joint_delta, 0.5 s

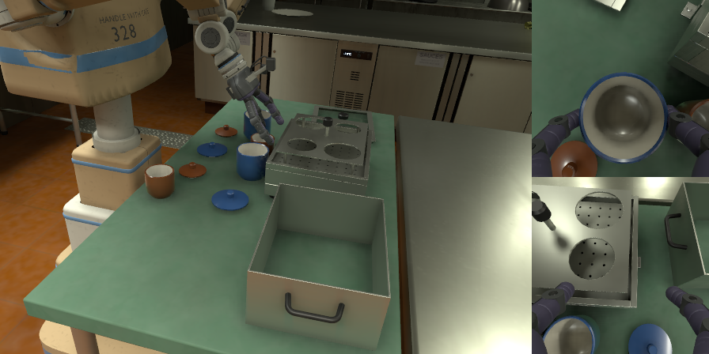R joints 110 1 -113 107 -72 -26 -75, 466 -80 975, 61 2 -79, 2 -100 -1, 96, tips 0 -56 146, 0 56 147. L joints 107 -1 -130 124 -71 -18 -25, 352 203 882, 36 25 -90, 56 -83 0, 76, tips 0 50 146, 0 -43 146. Torso joints 518. Base. Camera 642 -928 1343, -19 85 -50, 97 25 6

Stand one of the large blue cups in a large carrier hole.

R570405419551486641826501t500499500i500500500 L665573602522498648351485t500468495i500544487 B500500500
